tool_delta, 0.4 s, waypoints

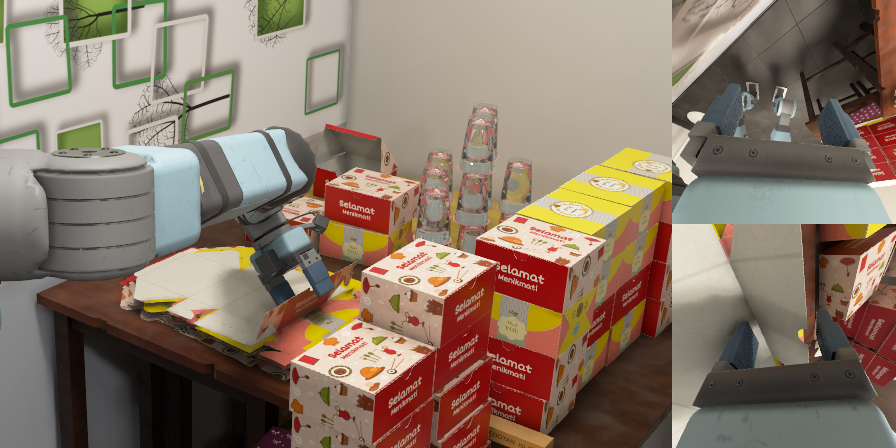R -11 803 1625, 54 76 -37, 62 -66 -43, 73. L -525 628 1517, 0 100 0, 98 0 17, 94. Camera 873, 2 38 92, 100 -5 0

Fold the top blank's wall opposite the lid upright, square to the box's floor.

R500506505548500500493 L501500500500500500500
